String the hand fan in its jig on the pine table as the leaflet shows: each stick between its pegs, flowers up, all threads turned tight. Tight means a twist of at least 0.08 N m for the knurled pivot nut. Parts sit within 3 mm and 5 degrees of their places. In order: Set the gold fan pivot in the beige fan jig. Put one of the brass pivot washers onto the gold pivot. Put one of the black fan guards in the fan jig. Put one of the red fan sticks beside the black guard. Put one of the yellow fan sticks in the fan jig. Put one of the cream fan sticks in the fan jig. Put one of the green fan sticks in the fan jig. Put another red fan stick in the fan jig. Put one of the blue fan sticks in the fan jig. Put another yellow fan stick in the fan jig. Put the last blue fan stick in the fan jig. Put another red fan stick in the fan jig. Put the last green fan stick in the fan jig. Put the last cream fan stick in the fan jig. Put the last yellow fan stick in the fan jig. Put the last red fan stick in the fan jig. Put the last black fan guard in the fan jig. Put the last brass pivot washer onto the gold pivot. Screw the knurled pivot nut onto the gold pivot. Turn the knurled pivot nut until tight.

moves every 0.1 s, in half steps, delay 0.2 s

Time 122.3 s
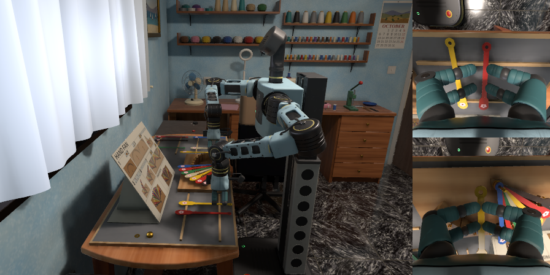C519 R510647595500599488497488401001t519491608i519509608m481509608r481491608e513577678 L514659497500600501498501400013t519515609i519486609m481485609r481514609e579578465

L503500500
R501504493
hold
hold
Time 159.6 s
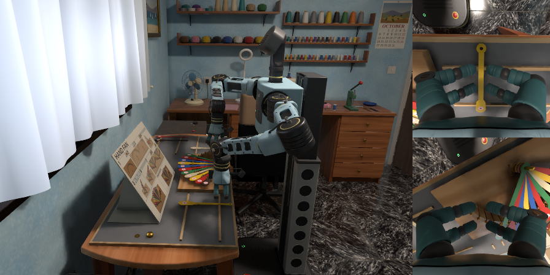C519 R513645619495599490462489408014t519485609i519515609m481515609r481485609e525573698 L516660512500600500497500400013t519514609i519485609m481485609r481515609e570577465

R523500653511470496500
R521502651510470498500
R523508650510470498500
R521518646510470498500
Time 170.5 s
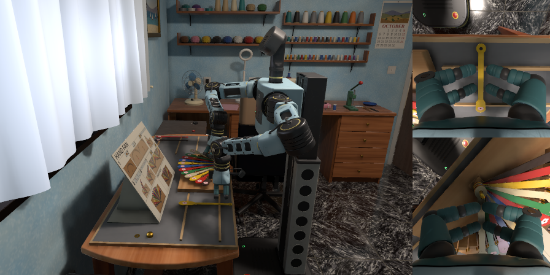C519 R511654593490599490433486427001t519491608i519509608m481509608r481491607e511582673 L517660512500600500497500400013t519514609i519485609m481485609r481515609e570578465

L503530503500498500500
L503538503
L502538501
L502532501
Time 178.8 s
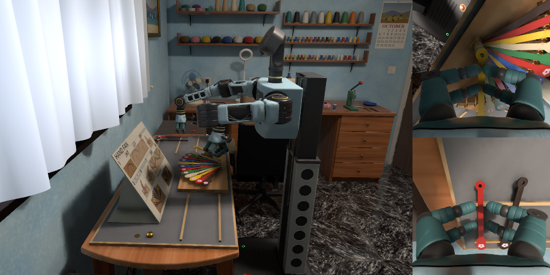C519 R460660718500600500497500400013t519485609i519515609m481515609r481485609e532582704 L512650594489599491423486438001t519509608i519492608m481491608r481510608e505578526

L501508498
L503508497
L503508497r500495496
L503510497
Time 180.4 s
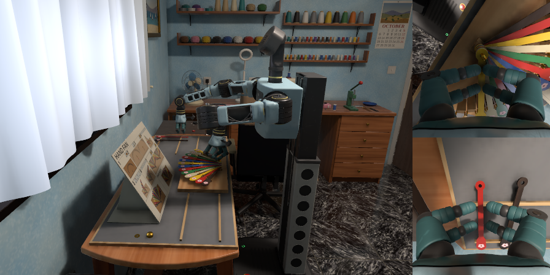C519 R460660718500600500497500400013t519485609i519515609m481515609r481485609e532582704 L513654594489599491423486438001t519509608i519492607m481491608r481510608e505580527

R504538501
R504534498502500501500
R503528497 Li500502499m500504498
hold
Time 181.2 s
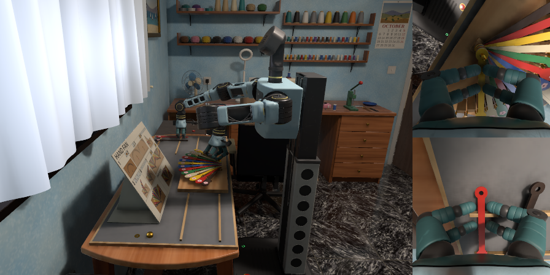C519 R460669718500600500497500400013t519485609i519515609m481515609r481485609e530587701 L513654594489599491423486438001t519509608i519492608m481491608r481510608e505580527

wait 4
Rt500505500i500495500m500495500r500505500 Li500501500m500503499r500496497
Lt500499500m500501500r500499499
R503500500t500505500i500495500m500495500r500505500 Lt500501500i500499500m500499500r500501500
Rt500501500i500499500m500499500r500501500 Lt500504500i500497500m500497500r500504500
Rt500501499i500497498m500498498r500502498 Lt500505500i500495500m500495500r500505500
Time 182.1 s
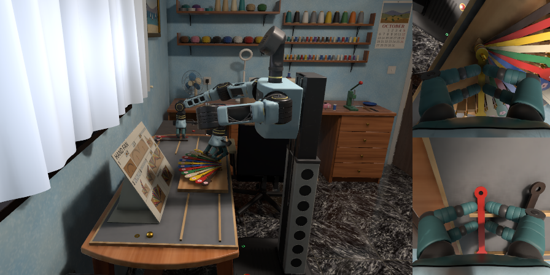C519 R460669718500600500497500400007t519488609i519512609m481512609r481488609e530587701 L513654594489599491423486438001t519509608i519492608m481491608r481510608e505580527

R503500497t500502498i500496497m500496497r500504497 Li500495500r500504500
Li500496501m500496501r500502501
Lt500501501i500497501r500501501
hold
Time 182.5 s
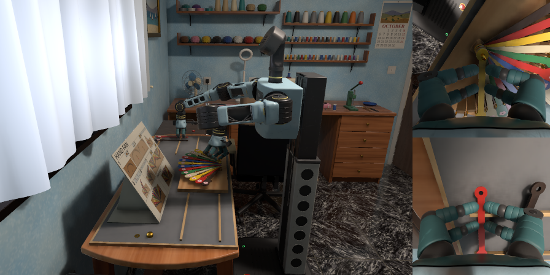C519 R460669718500600500497500400005t519489609i519511609m481511609r481489609e530587701 L513655594489599491423486438009t519514608i519488608m481488608r481514608e505580527

Rm500498499r500502499
Rm500498499r500502499
Rt500501500
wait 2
R503480497 L501478496
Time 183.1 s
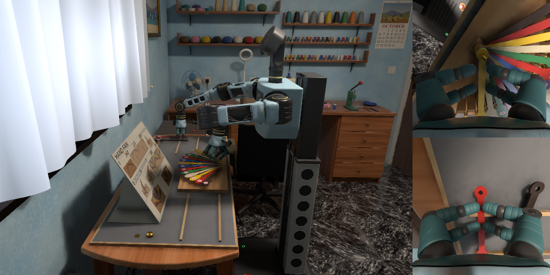C519 R460668718500600500497500400001t519491608i519509608m481509607r481491608e530587701 L513655594489599491423486438013t519515609i519485609m481485609r481515609e505580527

R506458492500502500500 L501454493500498500500
R515434469500506500500i500497499m500497499r500503499e530456532 L500430469501492498500e506460461
R531424440497512500500t500502499i500496498m500496498r500504498e543448542 L499420440501482498500
R544434407497520500500r500505498 L499434406503472497500
R554452386496526499500t500503498r500505497 L497456379504464495500
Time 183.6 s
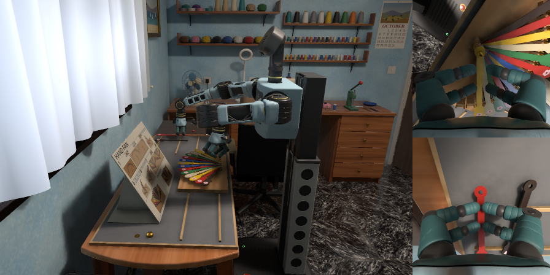C519 R460664717500600500496500400001t519491608i519508608m481509608r481491608e532584704 L512649593489599491423486437013t519515609i519485609m481485609r481515609e505578525

R558470372496532499500 L494478361504460495500
R560480369493534499500m500496497 L495490354504458495500
R561486364493534499500 L494496351504458495500
R563488365493534499500 L497498351504458495500
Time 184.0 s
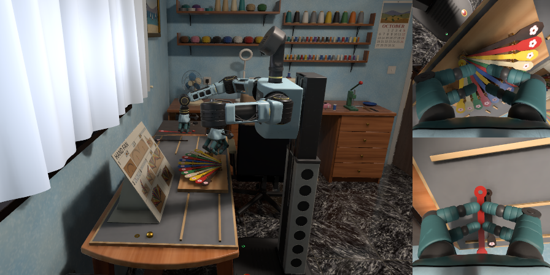C519 R467655702499600499484499401001t519491608i519508608m481509608r481491608e541578710 L512641577493599492435489425013t519515609i519485609m481485609r481515609e510573506

R563488365494534501500 L497500351505456497500e628500374
R561486364494534501500e497490500 L497500351505456497500
R561488364494534501500 L497500351505456497500
R561488364494534501500 L497500351504456498500
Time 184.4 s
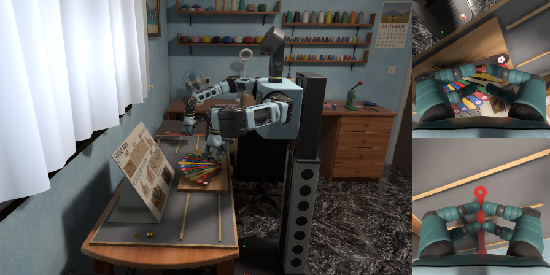C519 R476653681498600497466497406001t519491608i519508608m481509608r481491608e545577713 L511640554496600494453493412013t519515609i519485609m481485609r481515609e526573483

R561488364494534501500 L496500350504456498500
R561488367493534502500 L497502351504458498500
R561488367493534502500 L496502355504460498500
R561488367493534502500 L497506367503462500500
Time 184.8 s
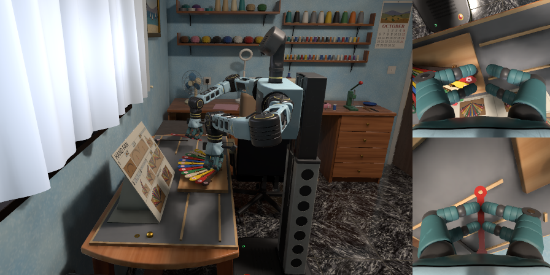C519 R485652660496600496450494414001t519491608i519508608m481509608r481491608e543576711 L510640531499600498475497403013t519515609i519485609m481485609r481515609e551575468

R561490367494534501500e437502454 L499510391501472498500
R561490367494534501500e430504443 L500516420
R561490367495534503500e425504431 L501514452
R561488367495532503500e422506419
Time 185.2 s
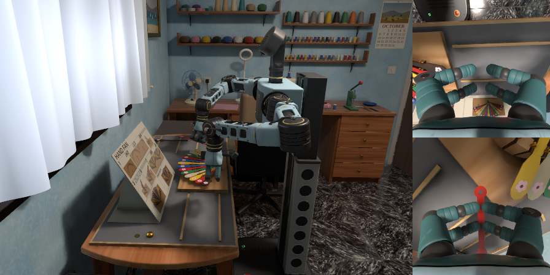C519 R496650636493600494433491427001t519491608i519508608m481509608r481491608e532576704 L509641509500600501496501400013t519515609i519485609m481485609r481515609e572576465

R561488367495532503500
R560488369495532503500
R558492375495532503500
R554496382496528505500
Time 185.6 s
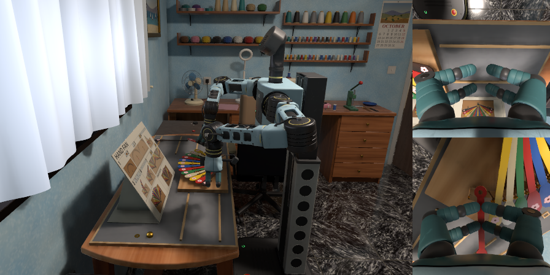C519 R505648615490599494421489440001t519491608i519508608m481509608r481491608e520578691 L509643504500600500497500400013t519515609i519485609m481485609r481515609e573576465

R546504406497520503500
R534512432
R520512462
R511508483
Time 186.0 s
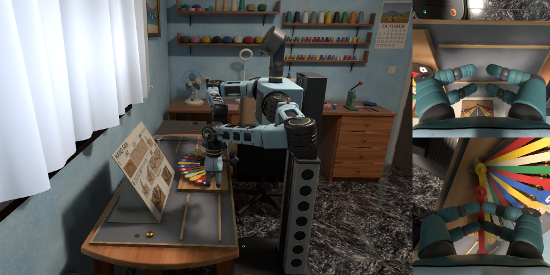C519 R512648599488599494414487451001t519491608i519508608m481509608r481491608e513580677 L509643504500600500498500400013t519515609i519485609m481485609r481515609e573576465

hold
hold
hold
hold
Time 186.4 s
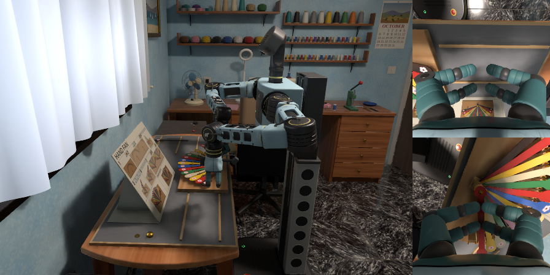C519 R514649594487599494413486453001t519491608i519508608m481509608r481491608e511582672 L509643504500600500498500400013t519515609i519485609m481485609r481515609e573576465

hold
R502500504
R501500506 L502498504
Re500496503
hold
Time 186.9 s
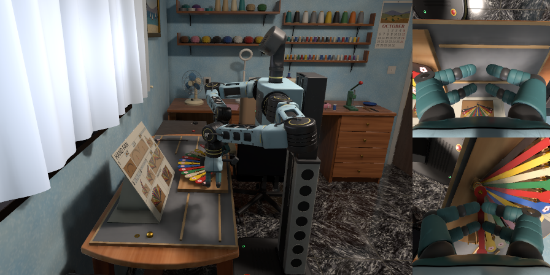C519 R514649594487599494413486453001t519491608i519508608m481509608r481491608e511582672 L509643504500600500498500400013t519515609i519485609m481485609r481515609e573576465

Rr500505496
hold
hold
hold
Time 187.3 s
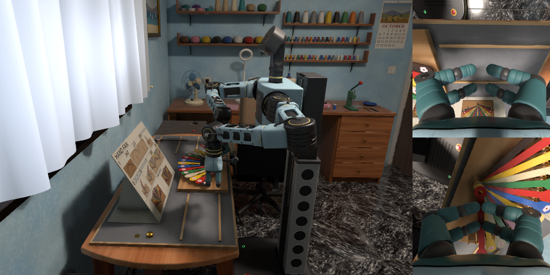C519 R514649594487599494413486453001t519491608i519508608m481509608r481491608e511582672 L509643504500600500498500400013t519515609i519485609m481485609r481515609e573576465

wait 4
R502500504
R501502506
R499504507500502500500
R499506507
R499508504
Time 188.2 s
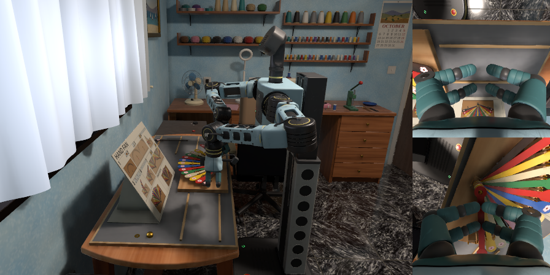C519 R514649595487599494413486453001t519491608i519508608m481509608r481491608e511582673 L509643504500600500498500400013t519515609i519485609m481485609r481515609e573576465

R502508504
R503508503
R503508503
R503510503
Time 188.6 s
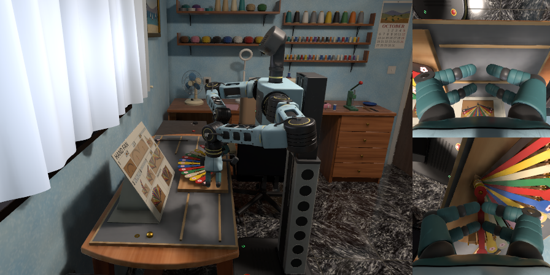C519 R514651595488599494412486454001t519491608i519508608m481509608r481491608e511582673 L509643504500600500498500400013t519515609i519485609m481485609r481515609e573576465

R502510501
R502510501
R502510501
R502508501
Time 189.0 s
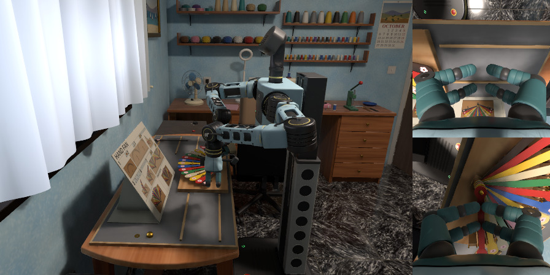C519 R514652595488599494412486454001t519491608i519508608m481509608r481491608e511583673 L509643504500600500498500400013t519515609i519485609m481485609r481515609e573576465

R502506501t500502499m500495497
hold
Ri500495496
R502500501
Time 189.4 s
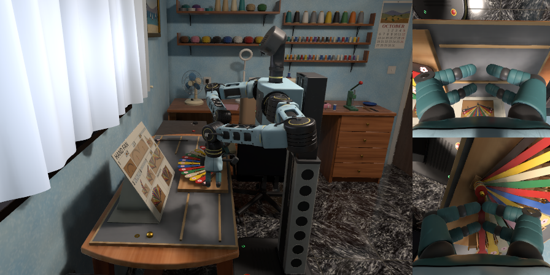C519 R514653595487599494412486454001t519492608i519509609m481510608r481491607e511584673 L509643504500600500498500400013t519515609i519485609m481485609r481515609e573576465

hold
hold
hold
hold
hold
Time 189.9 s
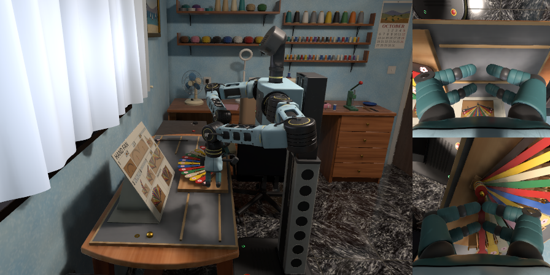C519 R514653595487599494412486454001t519492608i519509609m481510608r481491607e511584673 L509643504500600500498500400013t519515609i519485609m481485609r481515609e573576465

Rt500501500i500497497m500497498r500502499
Rt500501500i500499500m500499500r500501500
Rt500498500i500502500m500502500r500498500
Rt500496500i500504500m500504500r500496500
Rt500495500i500505500m500505500r500495500
hold
Rt500497500i500503500r500498501
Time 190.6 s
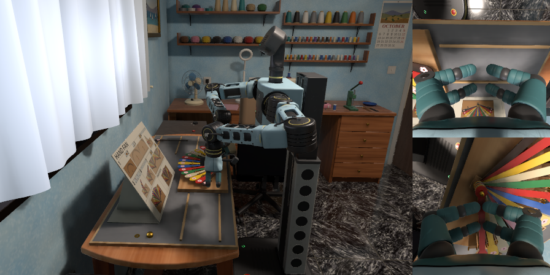C519 R514653595487599494412486454004t519490608i519510609m481511608r481490607e511584673 L509643504500600500498500400013t519515609i519485609m481485609r481515609e573576465

Rt500498501r500498502
R499492507
R493478518i500501500
R483468537500496500500
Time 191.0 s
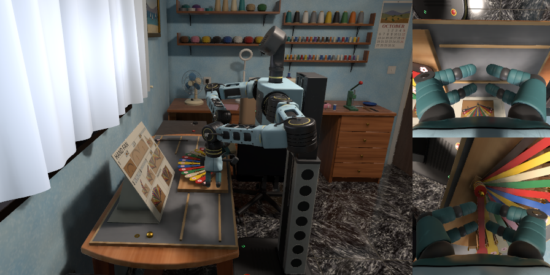C519 R514653595487599494412486454013t519486609i519514609m481515609r481486608e512584673 L509643504500600500498500400013t519515609i519485609m481485609r481515609e573576465

R467470569501488498500
R453480599500478497500
R441490620501470496500m500500501
R437496629503464497500
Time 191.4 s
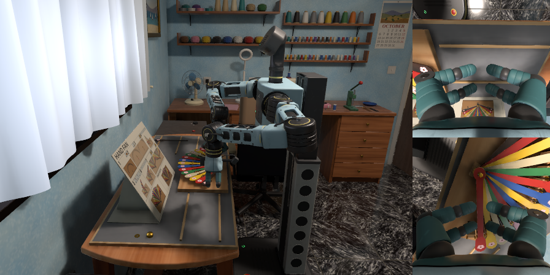C519 R510649601488599494414486451013t519485609i519515609m481515609r481486609e513581678 L509643504500600500498500400013t519515609i519485609m481485609r481515609e573576465

R436500633504462495500e572480595
R434502635505460497500e571482581
R434502635505460497500e570482572
R434502635505460497500e565488560
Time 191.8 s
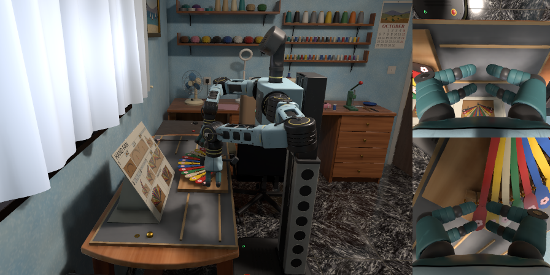C519 R500649621492599492425489435013t519485609i519515609m481515609r481486609e524578696 L509643504500600500498500400013t519515609i519485609m481485609r481515609e573576465

R434502635504460498500e556490545
R434502635504460498500
R434502635506460499500
R434502635507460498500
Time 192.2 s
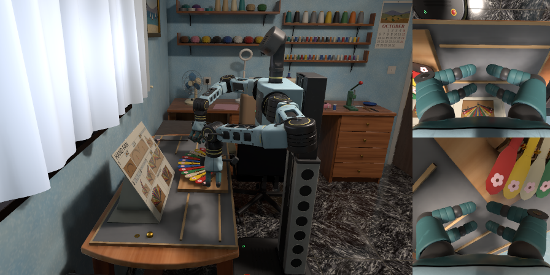C519 R490649642495600493440491420013t519485609i519515609m481515609r481486609e534576706 L509643504500600500498500400013t519515609i519485609m481485609r481515609e573577465

R433502634507460498500
R433502634507460498500
R433502634506462499500
R436502633507462501500
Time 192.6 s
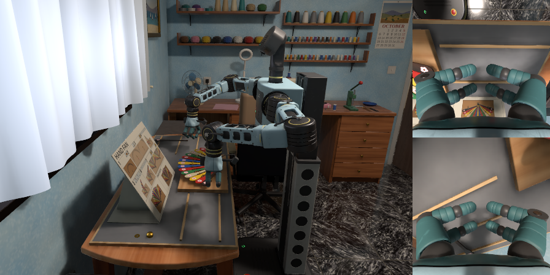C519 R479650663498600494459494409013t519485609i519515609m481515609r481486609e540576710 L509643504500600500498500400013t519515609i519485609m481485609r481515609e573576465

R436504633507460501500e479500488
R437510629507460501500
R440526619507462501500
R451540599507468501500
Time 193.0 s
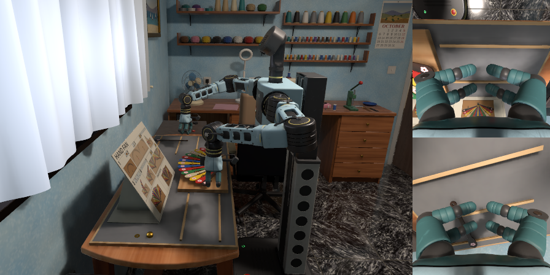C519 R467651687500600497482497402013t519485609i519515609m481515609r481486609e539576709 L509643505500600500498500400013t519515609i519485609m481485609r481515609e573576465

R467552566506478502500
R483550537
R494536513
hold
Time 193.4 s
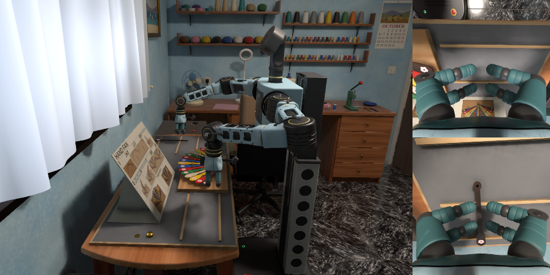C519 R461656700501600499495499400013t519485609i519515609m481515609r481486609e535579706 L509643505500600500498500400013t519515609i519485609m481485609r481515609e573576465

hold
hold
hold
hold
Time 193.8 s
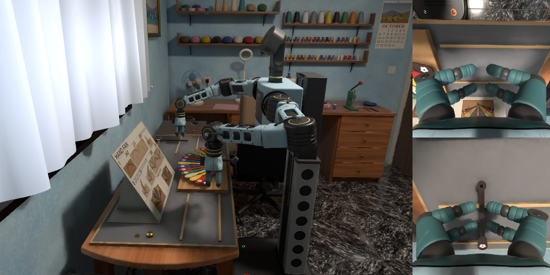C519 R461660701500600500496500400013t519485609i519515609m481515609r481486609e533581705 L509643504500600500498500400013t519515609i519485609m481485609r481515609e573576465

hold
R501498498
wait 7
R503514500
R503526500500498500500
R504538501
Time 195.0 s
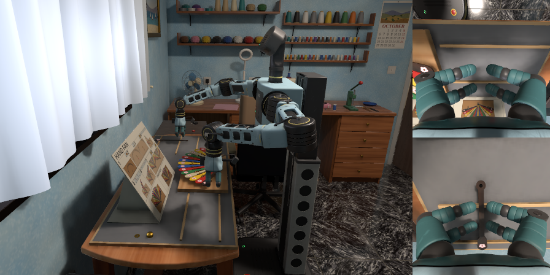C519 R460660700500600500496500400013t519485609i519515609m481515609r481486609e533581705 L509643505500600500498500400013t519515609i519485609m481485609r481515609e573576465

R504540501
R503536500
R503528500
R501518498
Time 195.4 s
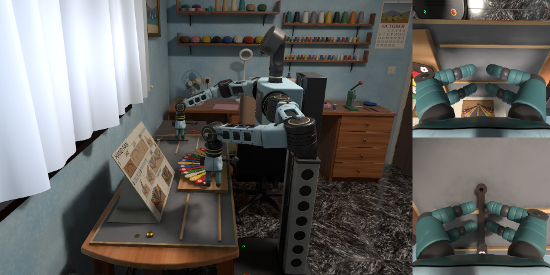C519 R461666701500600500497500400013t519485609i519515609m481515609r481486609e532584704 L509643505500600500498500400013t519515609i519485609m481485609r481515609e573576465

R503508500
hold
hold
Rt500505500i500495500m500495500r500505500
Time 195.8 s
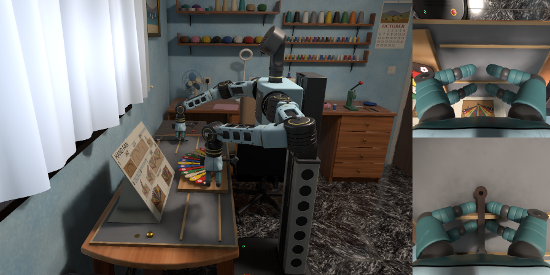C519 R461669700500600500497500400013t519485609i519515609m481515609r481486609e532585703 L509643504500600500498500400013t519515609i519485609m481485609r481515609e573576465

hold
Rt500505500i500495500m500495500r500505500
Rt500500499i500499500m500499499r500501500
Rt500501499i500497498m500496497r500503498
Rt500503498i500495496m500494495r500505496
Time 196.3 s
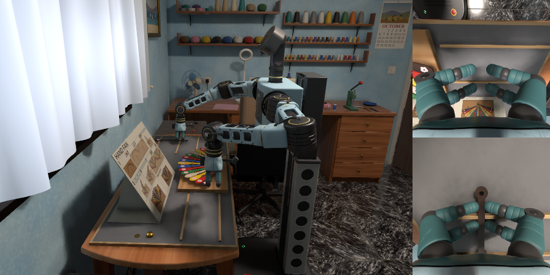C519 R461668700500600500497500400006t519489609i519512610m481512610r481488610e532585703 L509643504500600500498500400013t519515609i519485609m481485609r481515609e573576465

Rt500504498i500494495m500493495r500507495
hold
Rt500502499i500497498m500496497r500505497
Rt500500499i500500501m500499500r500501500
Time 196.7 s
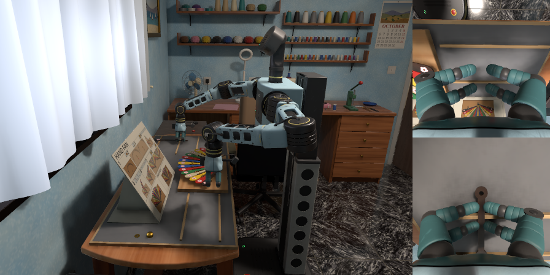C519 R461668700500600500497500400003t519490608i519510608m481510608r481490608e532585703 L509643504500600500498500400013t519515609i519485609m481485609r481515609e573576465

Ri500499500m500498499r500502499
Rm500499500r500501499
hold
R502500501m500498499
hold
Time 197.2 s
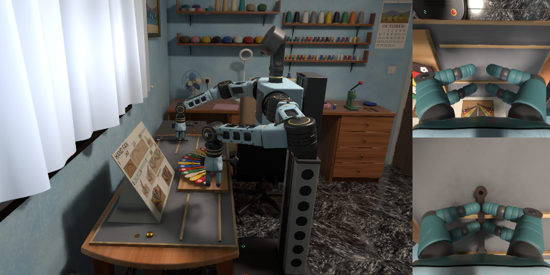C519 R461668700500600500497500400001t519491607i519509607m481509607r481490607e532584703 L509643504500600500498500400013t519515609i519485609m481485609r481515609e573576465

hold
Rt500501500i500498499m500497499r500503499
Rt500502500r500504498
Ri500497499m500496498
Rt500502499i500496498m500495497r500505497
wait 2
Rt500501500i500498499m500498499r500502499
Rt500499500i500501500m500501500r500499500
Rt500497500i500503500m500503500r500497500
Rt500496500i500505500m500505500r500496500
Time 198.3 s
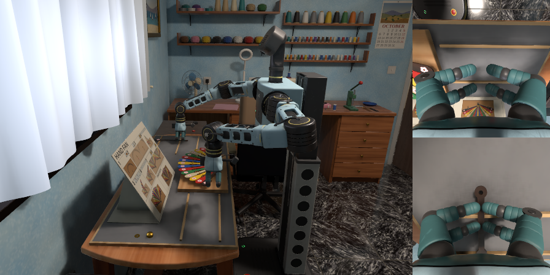C519 R461668700500600500497500400001t519491608i519509607m481509608r481491608e532584703 L509643504500600500498500400013t519515609i519485609m481485609r481515609e573576465

Rt500496500m500504500r500496500
hold
Rt500498501i500502501m500501501r500498501
Rm500501501
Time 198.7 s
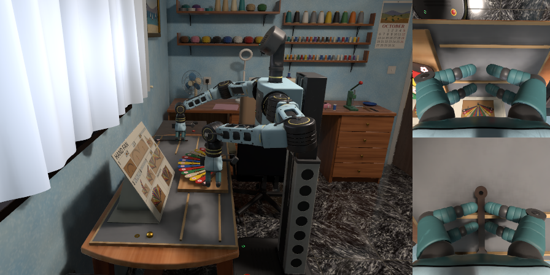C519 R461668701500600500497500400010t519487607i519513607m481513608r481487608e532584703 L509643505500600500498500400013t519515609i519485609m481485609r481515609e573576465

R503488500m500501501
R503472500t500499501i500501501m500501501r500499501
R503458500i500501501
R503450500
R501458498
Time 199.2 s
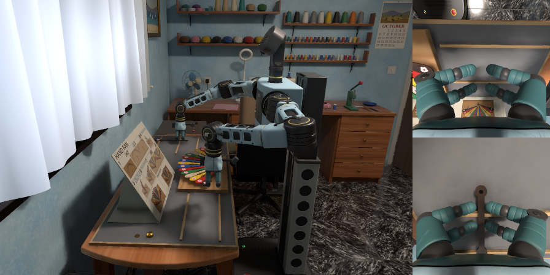C519 R461666701500600500497500400012t519485609i519514608m481514609r481486609e532584704 L509643505500600500498500400013t519515609i519485609m481485609r481515609e573576465

R503472500m500501500
hold
hold
hold
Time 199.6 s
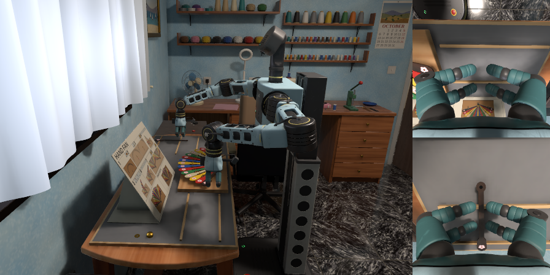C519 R461660701500600500497500400013t519485609i519515609m481515609r481485609e534581705 L509643504500600500498500400013t519515609i519485609m481485609r481515609e573576465

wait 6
R500514500
R500528500
R500538500
R502540501
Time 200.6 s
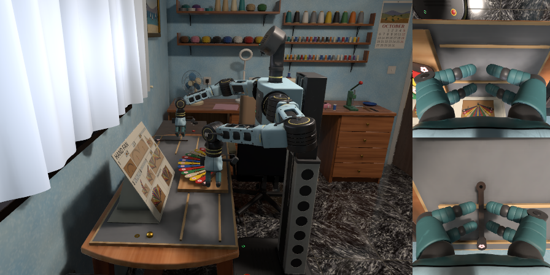C519 R461660701500600500497500400013t519485609i519515609m481515609r481485609e534581705 L509643505500600500498500400013t519515609i519485609m481485609r481515609e573576465

R502536501
R502528501
R503518500
hold
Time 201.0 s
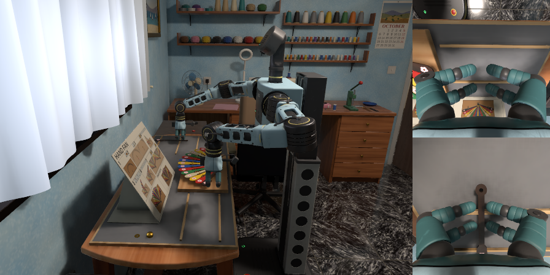C519 R460666701500600500497500400013t519485609i519515609m481515609r481485609e532584703 L509643505500600500498500400013t519515609i519485609m481485609r481515609e573576465

hold
hold
hold
Rt500505500i500495500m500495500r500505500
